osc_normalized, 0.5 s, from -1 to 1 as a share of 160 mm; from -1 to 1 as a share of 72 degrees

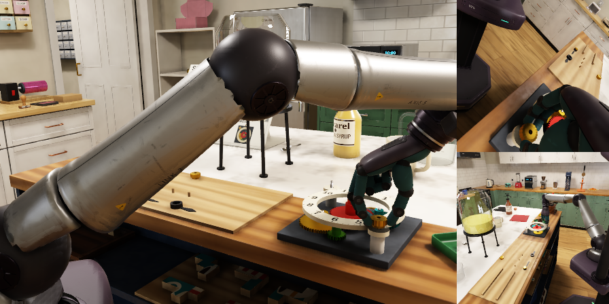R 580 33 76, -1 0 -100, -81 59 1, 19, tips 14 30 124, 24 64 125, 6 63 125, -10 42 56, -22 42 51. Base. Camera 187 -543 359, 24 94 -25, 97 -26 -3

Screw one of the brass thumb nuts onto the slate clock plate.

[-0.002, 0.000, 0.001, -0.002, -0.003, -0.563, 0.93, 0.008, -0.004, -0.001, 0.000, 0.000, 0.000, 0.000, 0.000, 0.000, 0.000, 0.000, 0.000, 0.000, 0.000, 0.000, 0.000, 0.000, 0.000]
